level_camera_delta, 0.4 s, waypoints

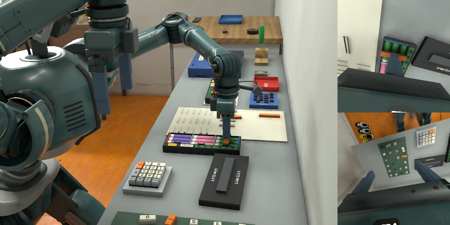R -103 250 680, 0 100 0, 22 0 98, 110. L 145 533 1077, 1 100 0, -20 0 -98, 0. Base. Camera 577, -2 39 92, 100 4 0

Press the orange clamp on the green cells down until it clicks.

R502500500500500500500 L509490510500509500539 B500500500
